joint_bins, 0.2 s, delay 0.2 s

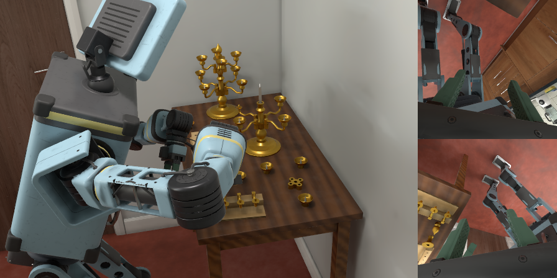R joints 132 48 -106 128 -65 73 -60, 333 -146 254, -25 20 -95, -72 -70 4, 60. L joints 33 35 -29 139 79 -98 81, 238 98 142, -31 -59 -75, 32 -80 50, 68. Torso joints 433. Base. Camera 249 -1234 1055, 9 86 -50, 99 -14 -8

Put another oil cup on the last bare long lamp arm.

129 128 128 128 129 128 128 139 155 139 112 115 108 126 120 157 127 128 128 128
